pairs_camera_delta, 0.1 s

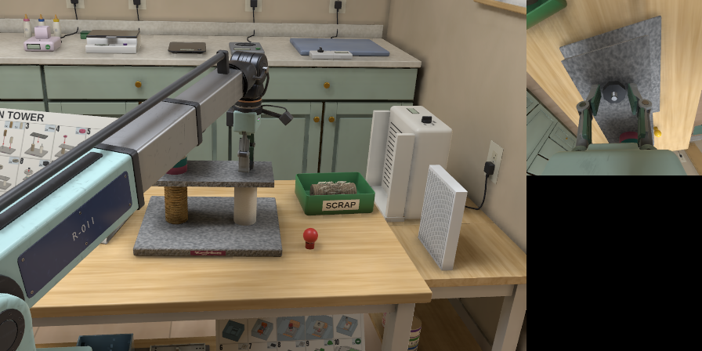R -40 -32 1350, -3 92 39, -18 38 -91, 45. Base. Camera 1405, 3 -92 -39

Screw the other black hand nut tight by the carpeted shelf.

rotation rx=+0.0 ry=+0.1 rz=+0.0 grip=-40 | base forward=+0 left=+0 turn_left=+0.0
